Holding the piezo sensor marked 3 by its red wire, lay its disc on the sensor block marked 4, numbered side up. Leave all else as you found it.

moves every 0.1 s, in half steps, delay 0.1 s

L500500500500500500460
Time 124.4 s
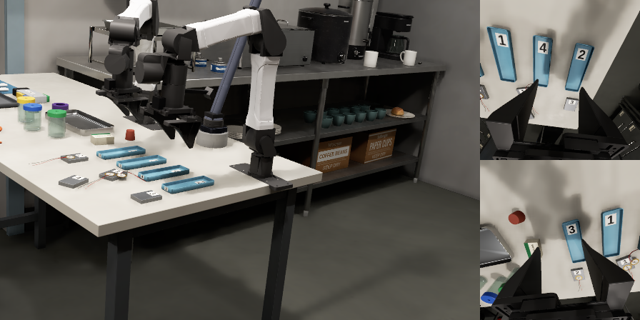C516 R438606685501600502565501424075 L476605626500600501565501424075

L494500499498504501460
L483502496499510503460
L469502496499524506460
L451500498496542509467
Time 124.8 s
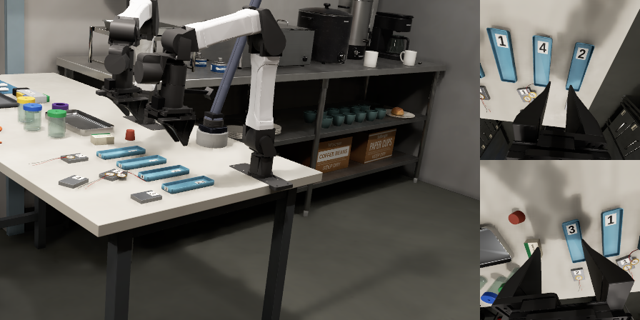C516 R438606685501600502566501424075 L476605626500600501562501421022

L439500501495558510500
L433504502496568512500
L434522504496572509500
L442544509498570508500
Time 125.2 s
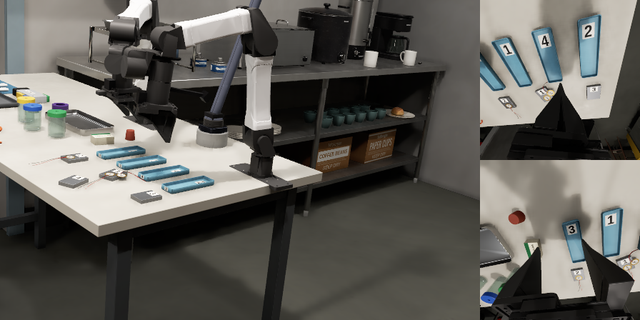C516 R438606685501600502566501424075 L466605626495600500527501404000

L441560511497572507500
L443568510496572509500
L445572511498570508500
L449572509499564506500
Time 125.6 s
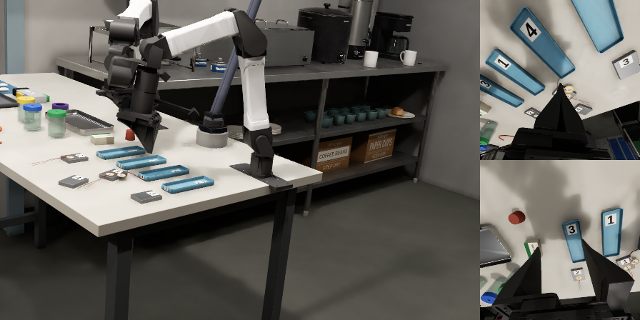C516 R438606685501600502566501424075 L455615628489599500480498402000

L458562508498550504500
L474550507499532503500
L488534507501518502500
L494524506502508499500
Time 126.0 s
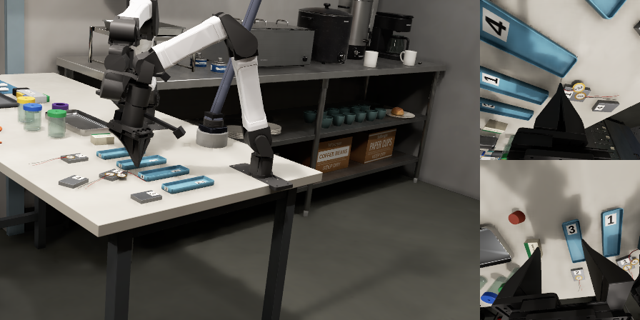C516 R438606685501600502566501424075 L448624628486599502453495412000

hold
hold
hold
L499514506501502497500
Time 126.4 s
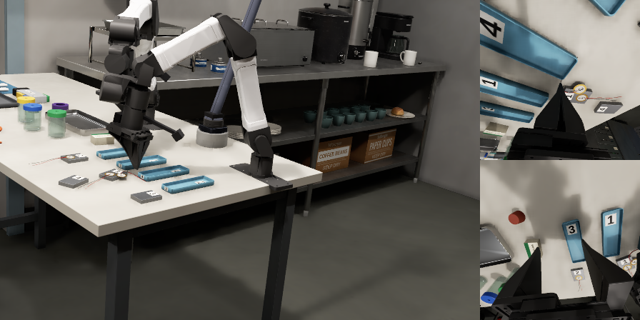C516 R438606685501600502566501424075 L448625628486599502452495413000

L499520503499500498500
L498526504499500498500
L497528507
L499526506
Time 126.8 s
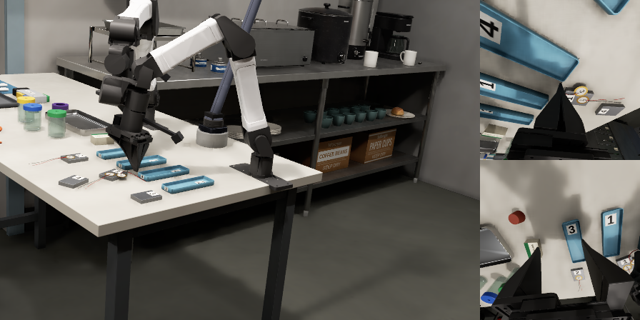C516 R438606685501600502566501424075 L447628628486599502452495413000

L500520504
hold
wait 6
L502514503
hold
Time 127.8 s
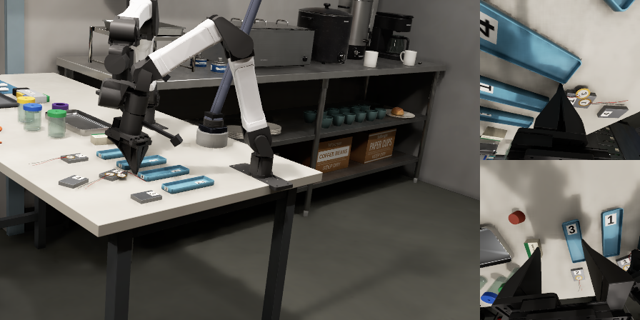C516 R438606685501600502566501424075 L447629629486599502452495413000

hold
hold
L503512501498498497500
L503512498
L503510498498500497500
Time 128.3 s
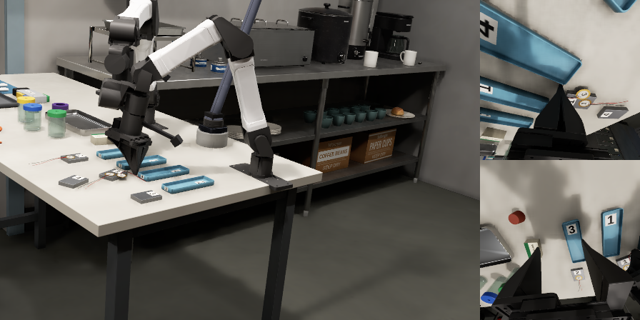C516 R438606685501600502566501424075 L447630628487599502452495412000

hold
hold
L498498501498500501500
L496486498499500506500
L496484498
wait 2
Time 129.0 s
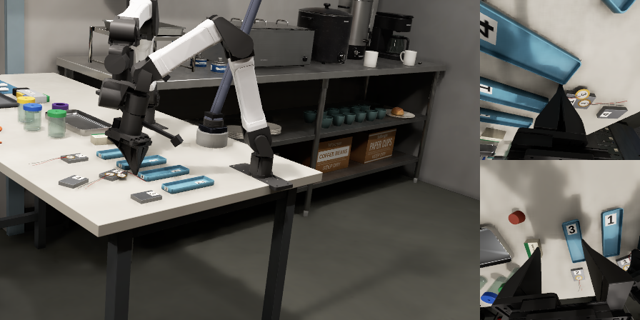C516 R438606685501600502566501424075 L447629628486599501452495412000

L496488498498500504514
hold
hold
hold
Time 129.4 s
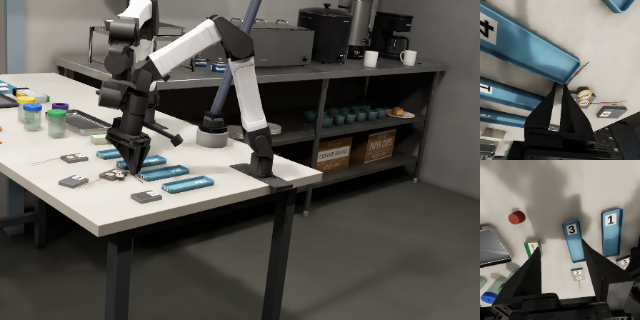C516 R438606685501600502566501424075 L447629628486599501452495412014

hold
hold
L494478499498500504486
L493468497
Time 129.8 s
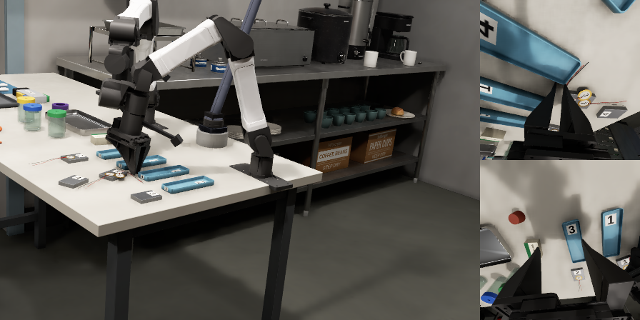C516 R438606685501600502566501424075 L447629628486599501452494412014

L494462494499502503500
L498464489501508502500
L513478473501524490500
L529492453500538478500
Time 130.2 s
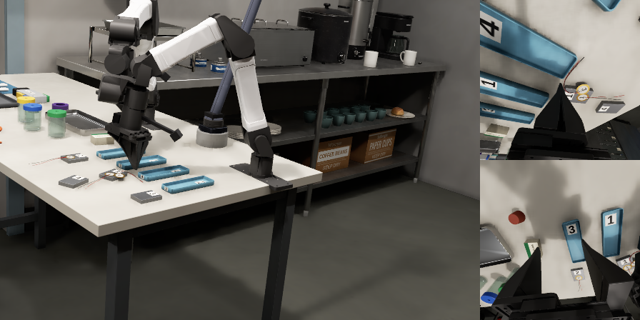C516 R438606685501600502566501424075 L448625627488599502449496414000

L536502441502546473500
L536508444502546473500
L529508460502534480500
L517506478501518487500
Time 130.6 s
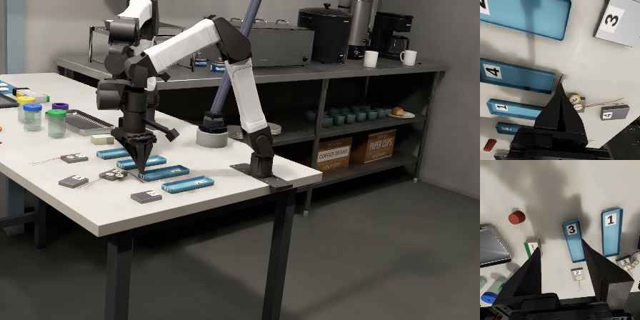C516 R438606685501600502566501424075 L454625617504600504426506433000

hold
hold
L502502492
hold
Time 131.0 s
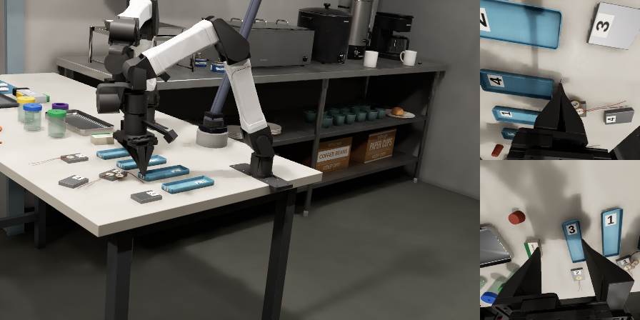C516 R438606685501600502566501424075 L455625616507600504423508437000

hold
L504502495497502499500
L506504494498502501500
L512520497499502498500
L513534499501502494500
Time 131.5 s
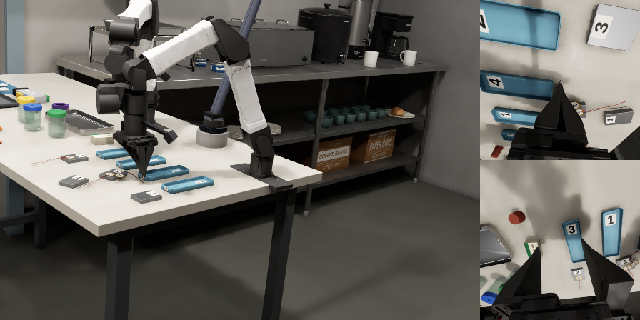C516 R438606685501600502566501424075 L455626616507600504423508437000

L511532498
L505524497
L505518497
L504516495
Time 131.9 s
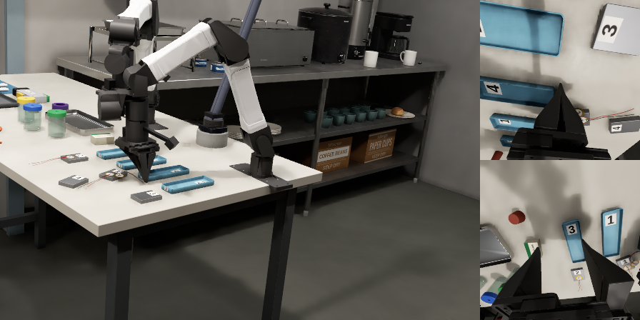C516 R438606685501600502566501424075 L456630616508600504422509438000

L500508493
L495504492501502497510
L494502490499502498509
L490502488
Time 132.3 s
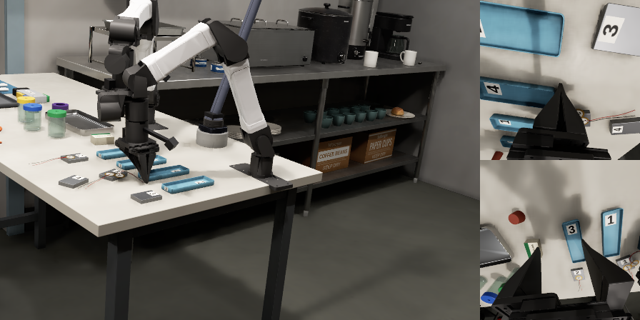C516 R438606685501600502566501424075 L457630616510599505422511438008

L486504485
hold
hold
hold
hold
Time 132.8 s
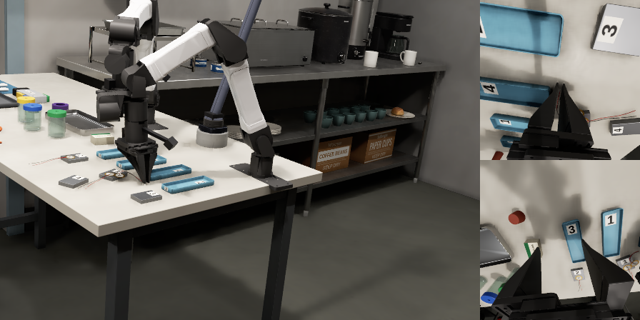C516 R438606685501600502566501424075 L457630616510599505422511438008

hold
L494502490500500500500
L496500493
L489502505502500499500
L481502515
L476502522
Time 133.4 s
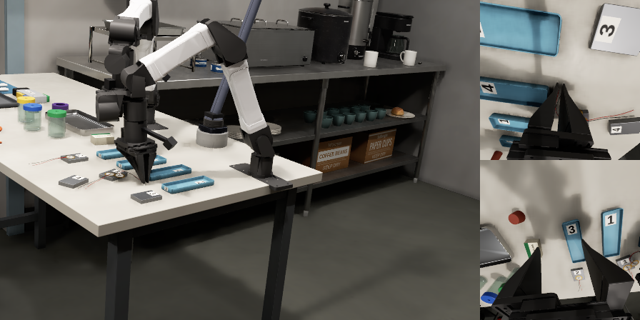C516 R438606685501600502566501424075 L456629616510599505422511438008

L476504529
L477504531
L480504529
L486504523
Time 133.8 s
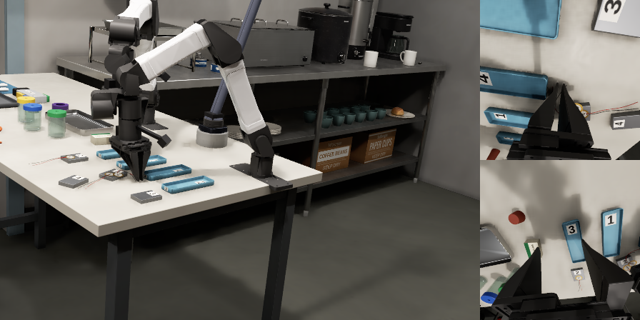C516 R438606685501600502565501424075 L452629620510599505422511438008

L494504516
hold
hold
hold
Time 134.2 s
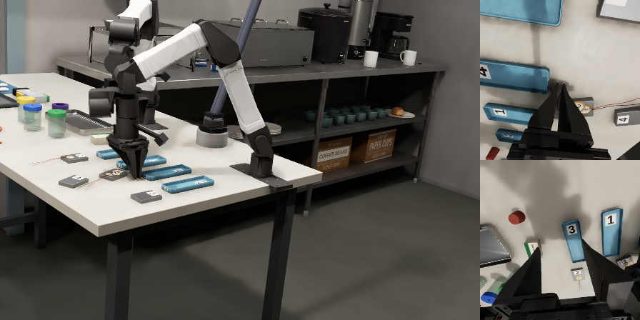C516 R438606685501600502566501424075 L450629622510599504422510438008

hold
hold
hold
hold
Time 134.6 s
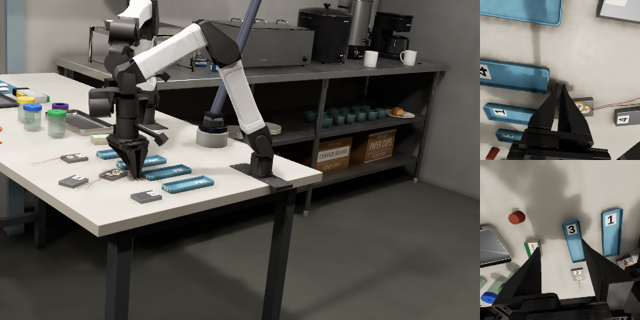C516 R438606685501600502566501424075 L450629622510599504422510438008

hold
L495488508501500502500
L491472508500498504500
L480466513500484512500
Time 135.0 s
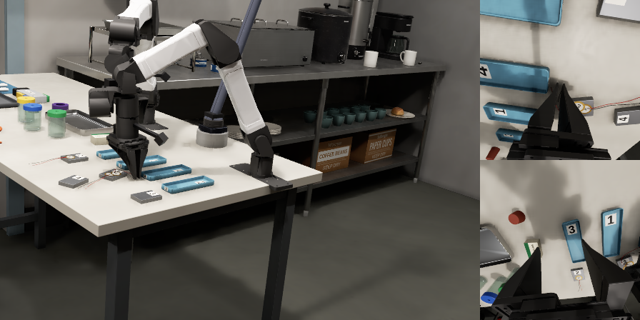C516 R438606685501600502566501424075 L450629622510599504422510438008

L470466519500466519500
L473476532501448523500
L481488541502440522500
L490494537501454516500
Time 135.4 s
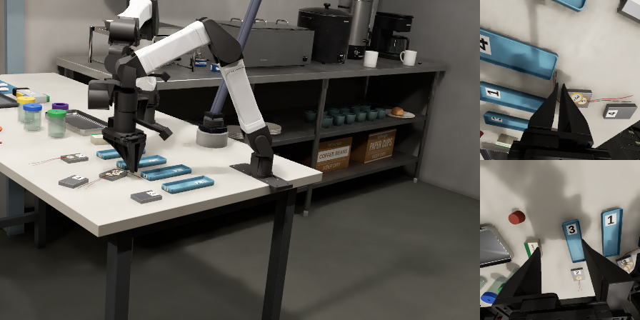C516 R438606685501600502566501424075 L446626626499600506440504420008

L497500525501474509500
L500510514502490503500
L503516508502496499500
L502512506502500499500
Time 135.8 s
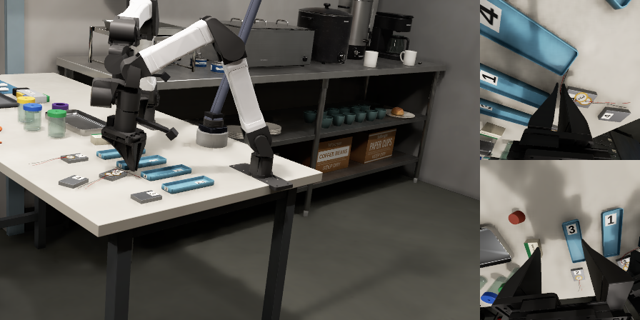C516 R438606685501600502566501424075 L446627630495600506454503411008

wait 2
L494506506502500499500
L490506506
L487514506
L490522506
L492520505
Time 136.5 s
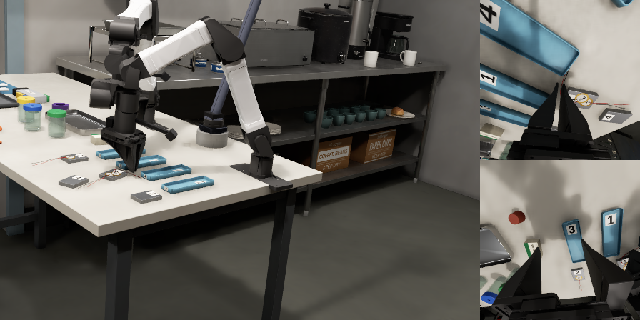C516 R438606685501600502566501424075 L446628630496600506454503411008

L492514505
L494504506501500502500
L495498508500500504500
L498496511499500503500
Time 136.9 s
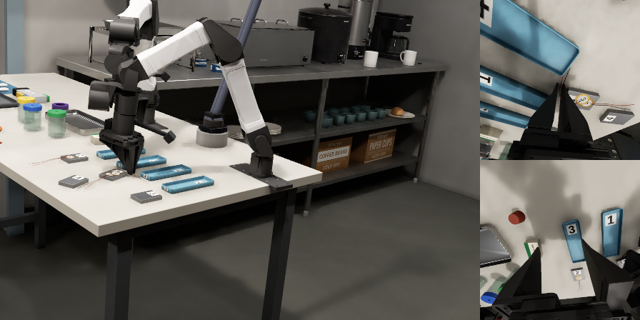C516 R438606685501600502566501424075 L445629630495600506454503411008

L502496515498500504500
L504494521
L505494523
L503494519
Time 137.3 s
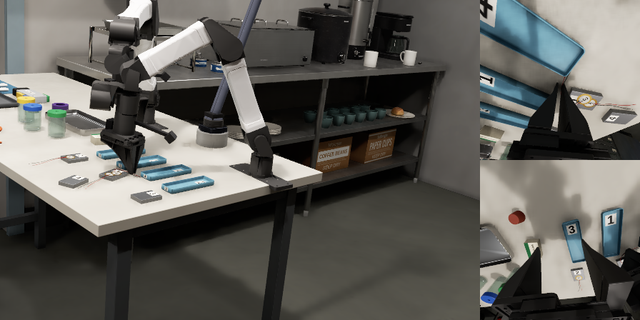C516 R438606685501600502566501424075 L445629632494600505454501411008

L503496512
hold
hold
L499494506
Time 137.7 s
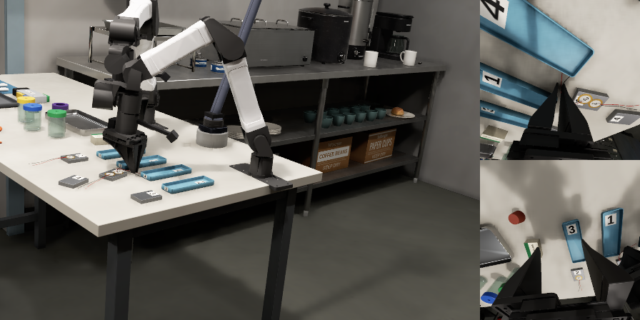C516 R438606685501600502566501424075 L446629634494600505454502411008

hold
hold
hold
L496486498
L495478492498500504500
